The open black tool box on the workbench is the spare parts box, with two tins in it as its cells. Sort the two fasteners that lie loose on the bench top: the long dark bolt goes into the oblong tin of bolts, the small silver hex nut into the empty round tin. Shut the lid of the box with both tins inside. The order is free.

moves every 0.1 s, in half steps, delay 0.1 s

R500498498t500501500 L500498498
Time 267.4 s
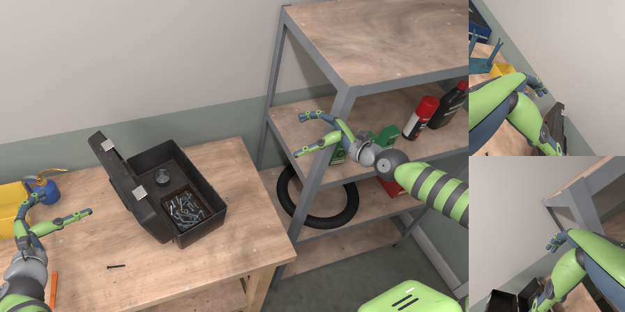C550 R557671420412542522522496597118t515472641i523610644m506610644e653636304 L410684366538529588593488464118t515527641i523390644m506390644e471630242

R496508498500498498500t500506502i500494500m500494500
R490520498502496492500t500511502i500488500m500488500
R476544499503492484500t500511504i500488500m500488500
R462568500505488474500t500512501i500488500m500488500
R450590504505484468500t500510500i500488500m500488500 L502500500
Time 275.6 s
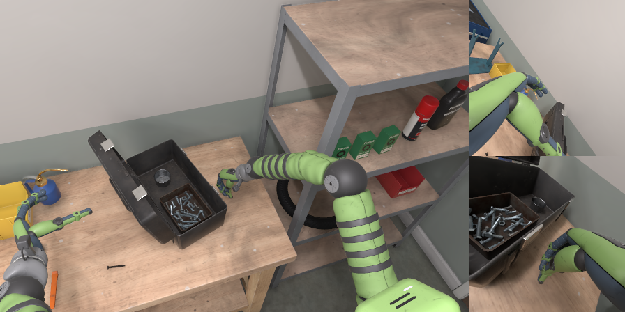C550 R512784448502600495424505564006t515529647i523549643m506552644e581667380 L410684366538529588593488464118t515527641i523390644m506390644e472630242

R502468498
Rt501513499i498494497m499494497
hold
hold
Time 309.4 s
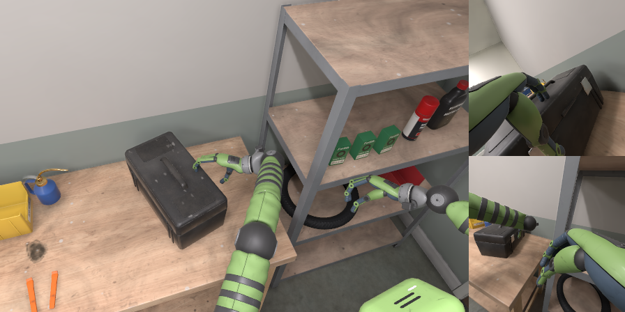C550 R608728403449586498456476586021t515523647i523559643m506559643e697680302 L494755448446584505583554491092t515516643i523407644m506411645e526695351

L568408461i500495500m500492499
L582422453m501490499
L582434453i500497499
L564448463500498500500
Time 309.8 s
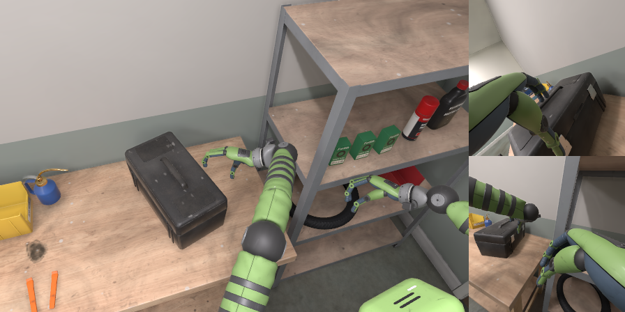C550 R608728403448586498456476586021t515523647i523559643m506559643e697680302 L506740443447585505584553491099t515517643i523403644m506404644e533685345

L545464472m500498500
L523480485m500499500
hold
L500496496
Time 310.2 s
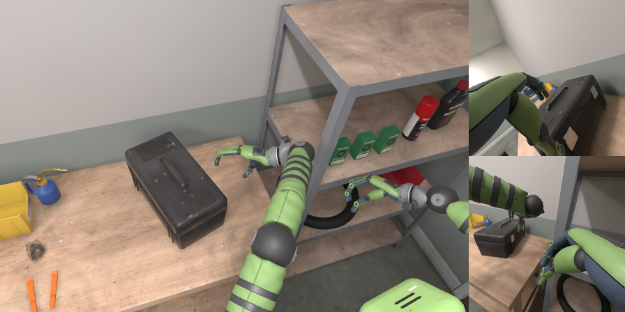C550 R608728403448586498456476586021t515523647i523559643m506559643e697680302 L514735439447585505584553492099t515516643i523402643m506402644e535683343

hold
L498498496
hold
hold
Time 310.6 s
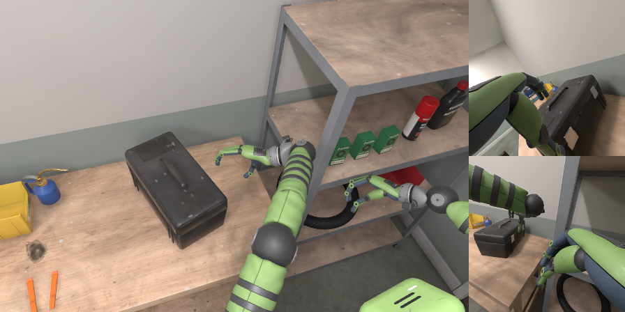C550 R608728403449586498456476586021t515523647i523559643m506559643e697680302 L514734439447585505584553492100t515517643i523402643m506402644e535683343

hold
hold
hold
hold
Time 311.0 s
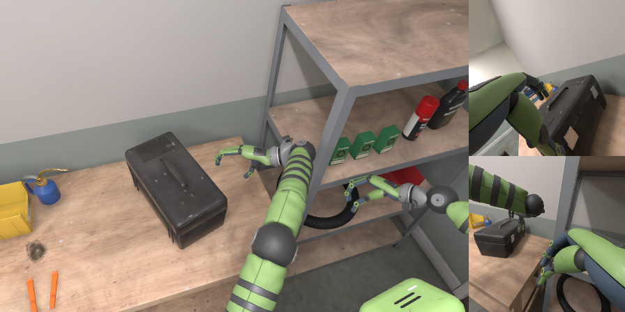C550 R608728403449586498456476586021t515523647i523559643m506559643e697680302 L514734439447585505584553492100t515517643i523402643m506402644e535683343

done
